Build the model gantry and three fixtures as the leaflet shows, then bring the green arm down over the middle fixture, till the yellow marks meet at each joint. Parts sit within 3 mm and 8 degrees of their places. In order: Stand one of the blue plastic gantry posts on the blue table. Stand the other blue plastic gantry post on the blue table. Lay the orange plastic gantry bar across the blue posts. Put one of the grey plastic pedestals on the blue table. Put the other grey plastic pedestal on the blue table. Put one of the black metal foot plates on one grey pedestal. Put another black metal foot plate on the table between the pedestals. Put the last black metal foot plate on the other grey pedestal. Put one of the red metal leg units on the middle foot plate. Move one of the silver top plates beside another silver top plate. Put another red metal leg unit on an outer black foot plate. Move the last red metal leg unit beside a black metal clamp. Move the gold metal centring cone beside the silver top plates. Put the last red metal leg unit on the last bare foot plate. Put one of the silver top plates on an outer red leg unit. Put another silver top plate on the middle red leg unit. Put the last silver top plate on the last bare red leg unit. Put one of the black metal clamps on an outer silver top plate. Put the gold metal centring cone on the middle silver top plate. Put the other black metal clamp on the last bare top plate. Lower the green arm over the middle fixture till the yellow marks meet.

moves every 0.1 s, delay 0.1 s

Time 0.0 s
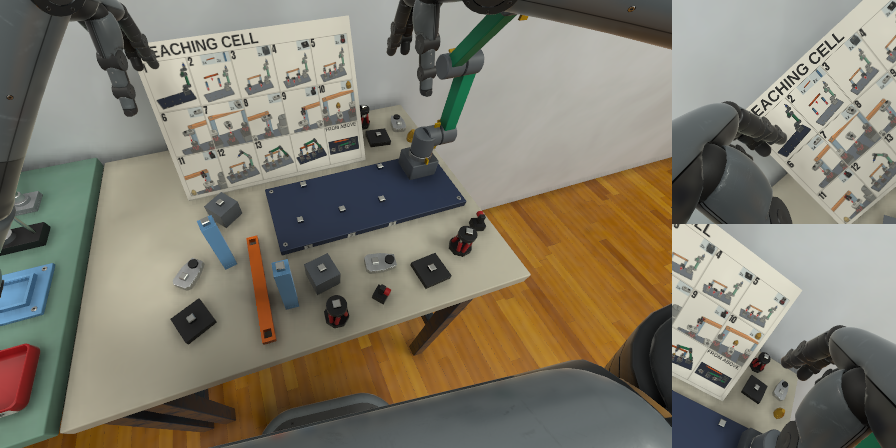C554 R529554363500600500481500598096t517487622i529606624m506607625r482607621e610525291 L431555353500600500520500402096t517513622i529394623m506393625r482393621e398572278 E489554

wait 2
Lr501511502
Lr504542495
Lr505563468
Lr503550450
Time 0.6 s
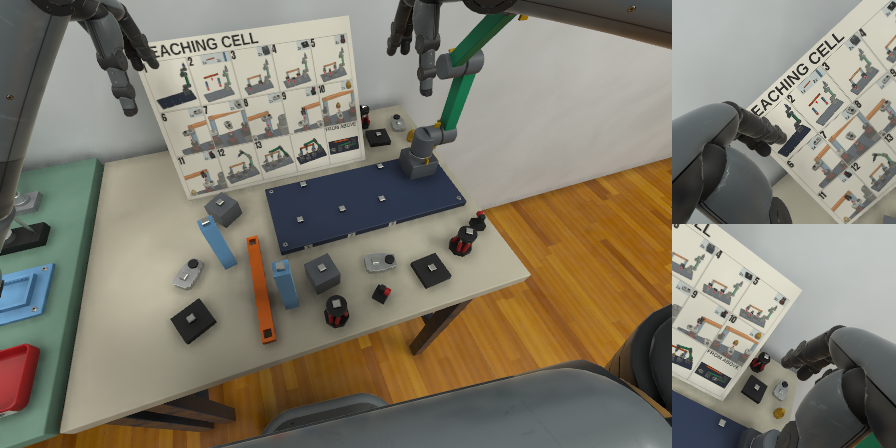C554 R529554363500600500481500598096t517487622i529606624m506607625r482607621e610525291 L431555353500600500520500402096t517513622i529394623m506393625r485424620e398572278 E489554

Lr501522458
hold
Lr500501493
Lm500501500r500499495
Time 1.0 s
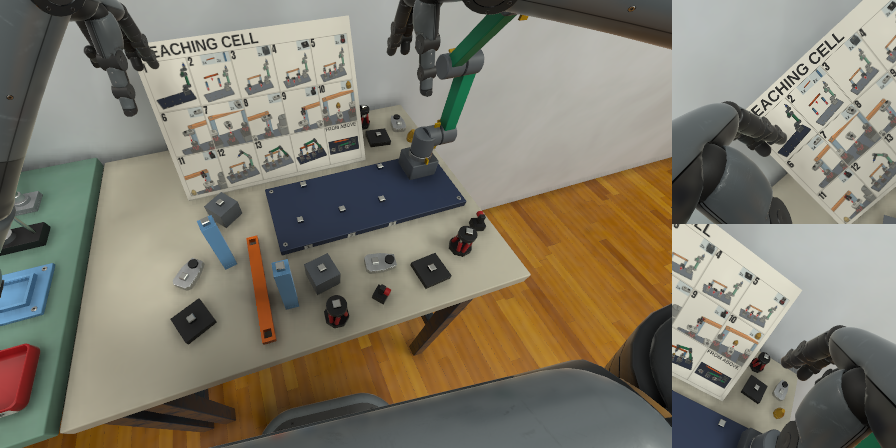C554 R529554363500600500481500598096t517487622i529606624m506607625r482607621e610525291 L431555353500600500520500402096t517513622i529394623m506393625r487460572e398572278 E489554

L503504495500503500500t500494502i499506501m500506500r500499496e495502494
L507511488500509500500t500489502i499511501m500512500e488503486
L510517481500515500500t500488501i499511500m500512500e481504477
L512520477500521500500t500488500i499512500m500512500e477503470
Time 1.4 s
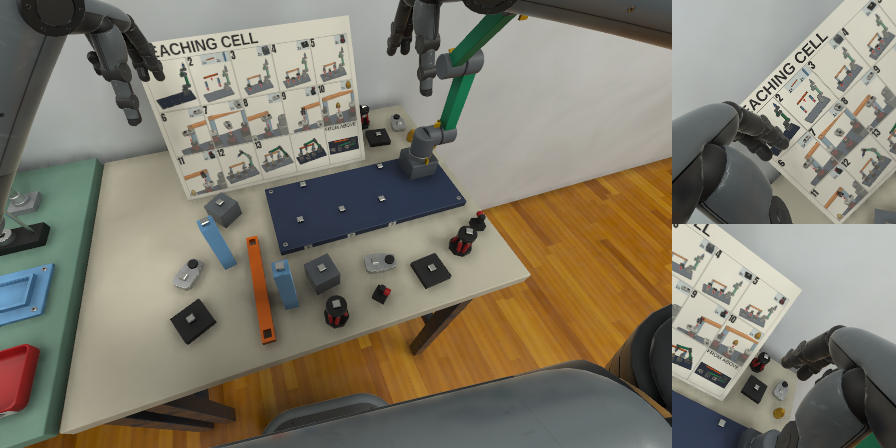C554 R529554363500600500481500598096t517487622i529606624m506607625r482607621e610525291 L433558349500600500511500401085t517505624i528403625m506402625r487460567e395572275 E489554

L513521476500526500500t500490500i499512500m500512500e476501466
L514522476500529500500t500489500i499513500m500512500e483505469
L514522476499530500500t500487500i499512500m500512500e493514476
L513521477499530500500t500489500i500505500m500505500
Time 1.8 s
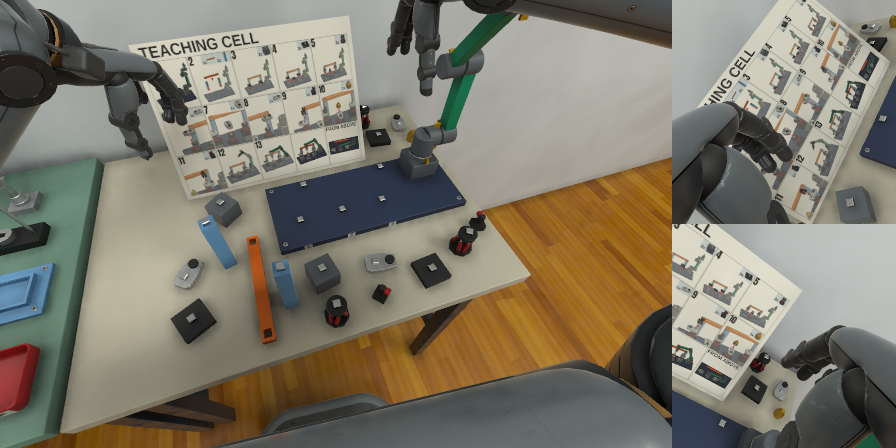C554 R529554363500600500481500598096t517487622i529606624m506607625r482607621e610525292 L439567339500600500473500404056t517491624i527419625m506417625r487460567e386574262 E489554

L513521478499530499500t500497500i500504500m500505500
L513521477500530499500t500498500m500503500
L513522476500528500500t500498500i500503500
L513522476499525500500t501485497i499508499m500507498r500500497
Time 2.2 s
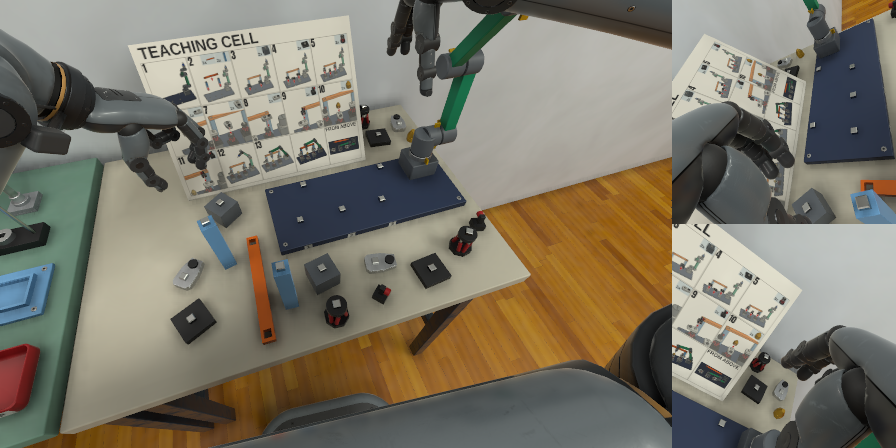C554 R529554363500600500481500598096t517487622i529606624m506607625r482607621e610525291 L445577329500600501434500425043t517484624i526424625m506424625r487460567e386581254 E489554

L512519479499520500500t500497500i500501500m500502500r500500499
L510515483500514500500t500502500i500498500m500499500r500500501
L506510489500508500500m500497501
Lr500500501
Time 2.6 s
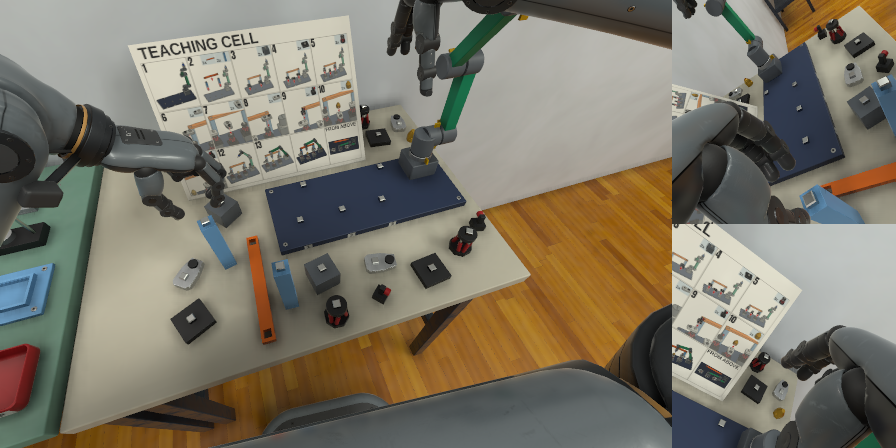C554 R529554363500600500481500598096t517487622i529606624m506607625r482607621e610525291 L449584321500600501416500445037t517480623i526426624m506426624r487460566e387586248 E489554

hold
hold
L501510501
L501521501
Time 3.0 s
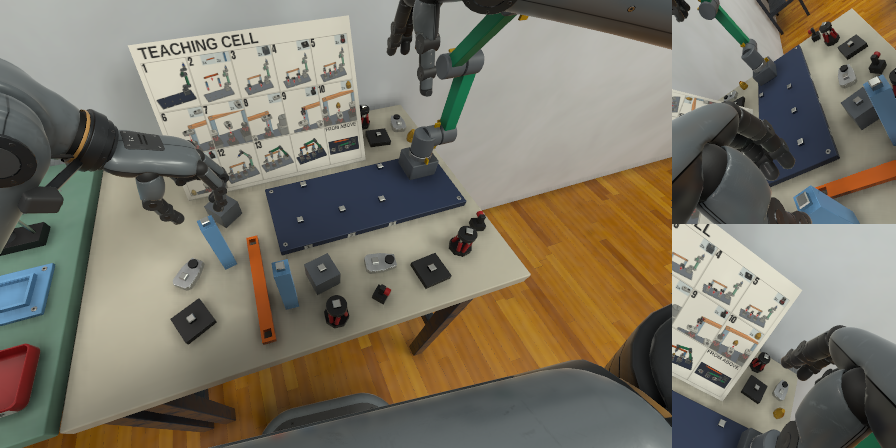C554 R529554363500600500481500598096t517487622i529606624m506607625r482607621e610525291 L450585320500600501416500446040t517481623i526425624m506425625r487460567e387586247 E489554

L501526500500501500500
L501527500
L500524500500500500500
L500519500
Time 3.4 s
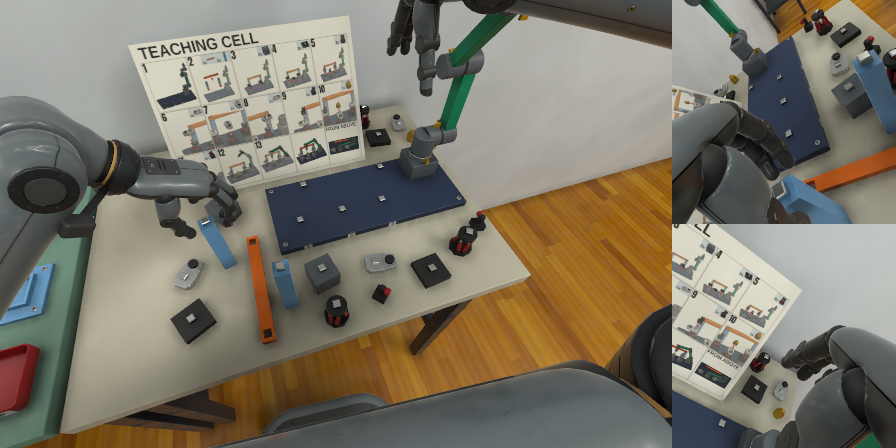C554 R529554363500600500481500598096t517487622i529606624m506607625r482607621e610525291 L450597320500600500415500447040t517481623i526425624m506425625r487460567e388589243 E489554

L500510500
hold
hold
L500500499t500497500i500502500m500503500
Lt500495500i500504500m500505500
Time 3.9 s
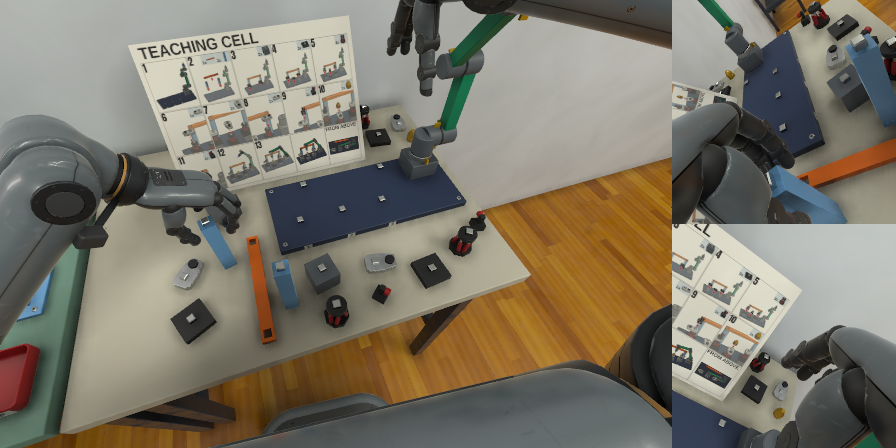C554 R529554363500600500481500598096t517487622i529606624m506607625r482607621e610525291 L450600320500600500415500447040t517481623i526425624m506425625r487460567e388591240 E489554

Li500504500m500505500
Lt500496500i500504500m500505500
Lt500497500i500504500m500505500
Lt500497500i500504500m500505500
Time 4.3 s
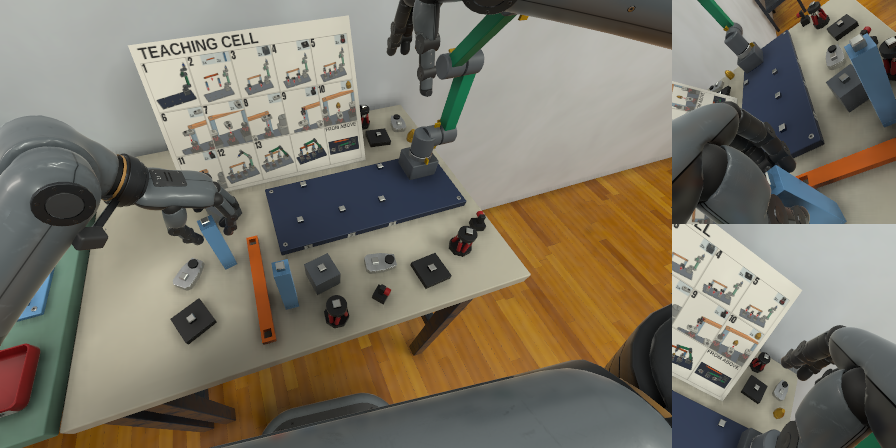C554 R529554363500600500481500598096t517487622i529606624m506607625r482607621e610525291 L450600320500600500415500447029t517476623i526430624m506431625r487460567e388591240 E489554

Lt500497500i500504500m500505500
Lt499496500i500504500m500505500
Li500504500m500501500
Lt500501500i500504500
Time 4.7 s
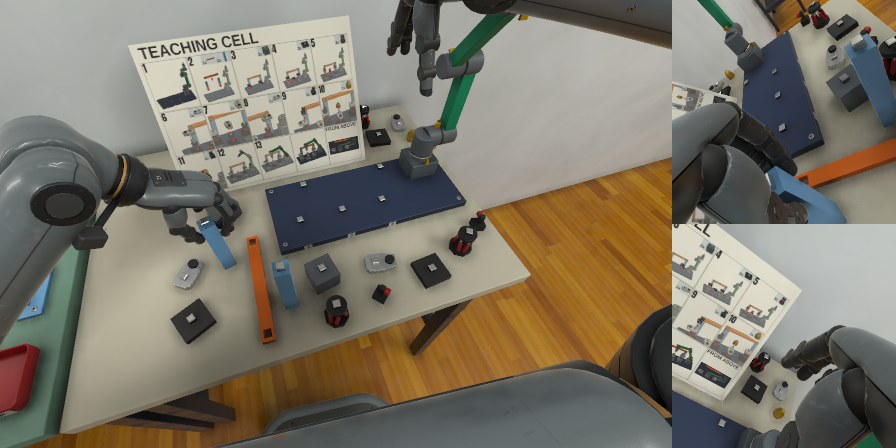C554 R529554363500600500481500598096t517487622i529606624m506607625r482607621e610525291 L450600320500600500415500447021t517474624i525435624m506436625r487460567e388591240 E489554

Lt500498500i500500499m500502499
Lt501484496i500506498m500509497r500500498
Lt503470489i499512496m500515494r500500497
Lt505462483i499518494m500519491r500500497
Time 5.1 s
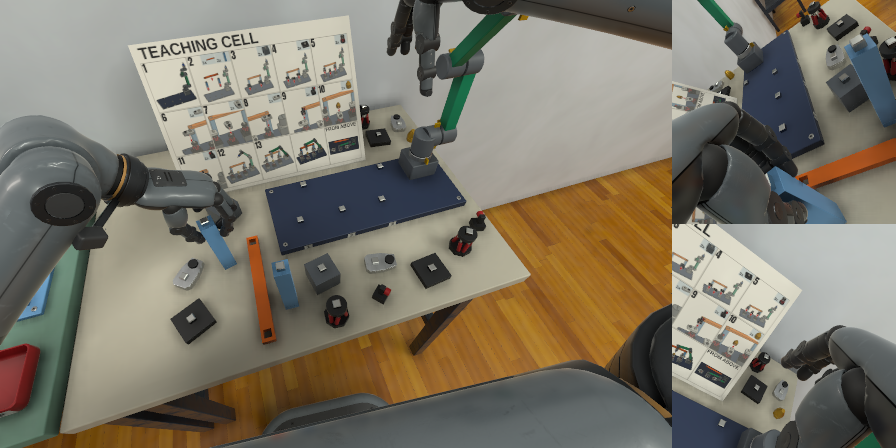C554 R529554363500600500481500598096t517487622i529606624m506607625r482607621e610525291 L450600320500600500415500447019t517472624i525436624m506437625r487460566e388591240 E489554

Lr500500497
Li498519493m500520490r500500497
Lt504465484r500500497
Lr500500497
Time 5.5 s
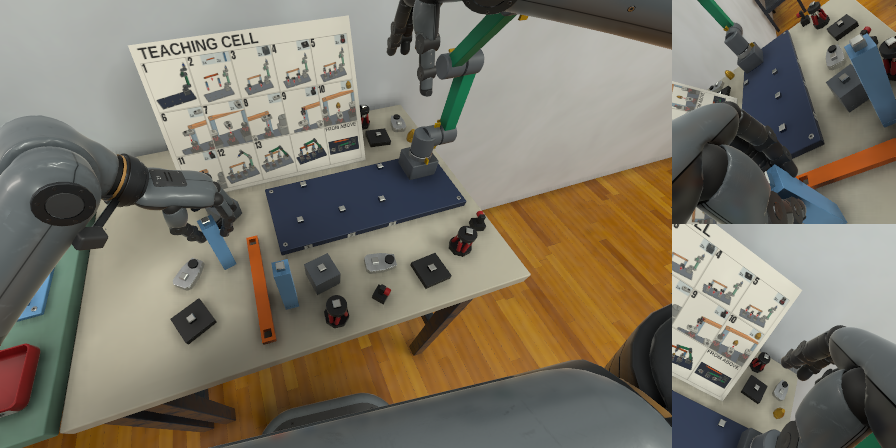C554 R529554363500600500481500598096t517487622i529606624m506607625r482607621e610525291 L450600320500600500415500447017t517470623i525436624m506437625r487459562e388591240 E489554

hold
L500498501r500499497
L503489504
L507480510500501500500
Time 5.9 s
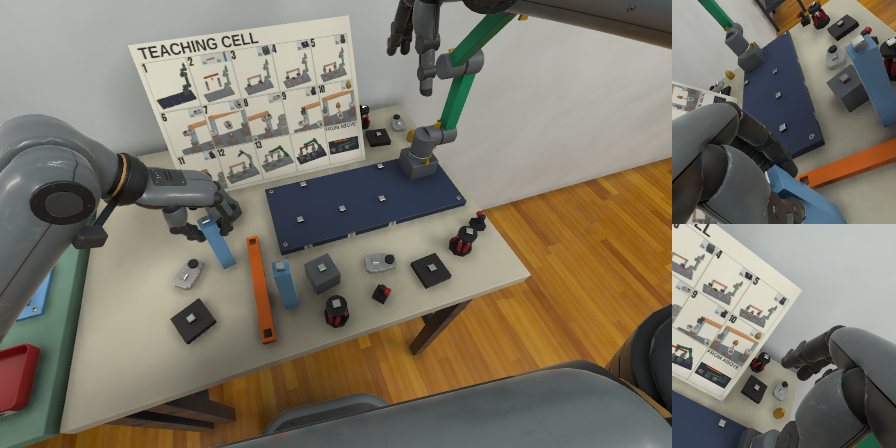C554 R529554363500600500481500598096t517487622i529606624m506607625r482607621e610525291 L450600321500600500415500447017t517470623i525436624m506437625r487459558e388591240 E489554

L517481525500503500500r500499499
L527487540500506499500
L533490549501508499500e525492556
L535491551501509499500
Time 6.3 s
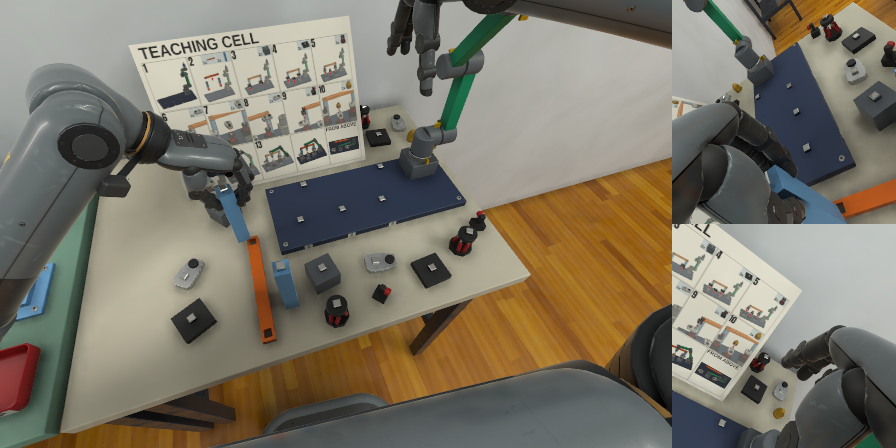C554 R529554363500600500481500598096t517487622i529606624m506607625r482607621e610525291 L459593333500600500412500452017t517470623i525436624m506437625r487458557e391587256 E489554

L535491551501510499500
L535491551502510499500
L533491548502509499500
L530492543502507499500
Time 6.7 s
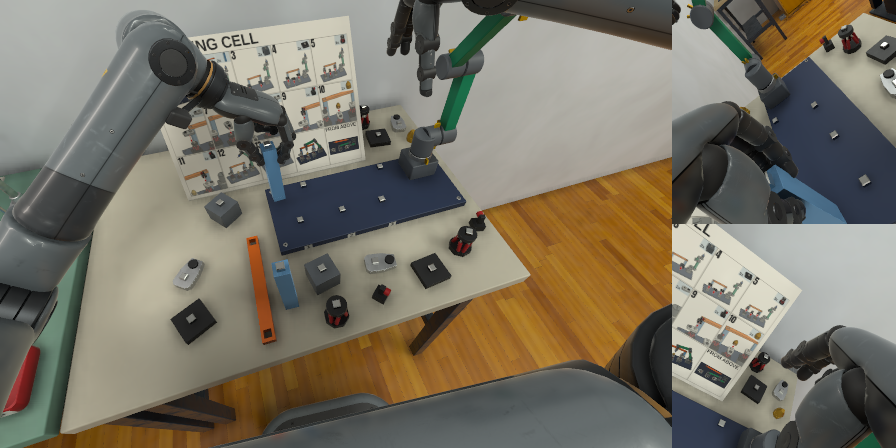C554 R529554363500600500481500598096t517487622i529606624m506607625r482607621e610525291 L474589355501600500406501466017t517470623i525436624m506437625r487458557e405580279 E489554

L523494533502504500500
L516496522501502500500
L507498511
L502499503
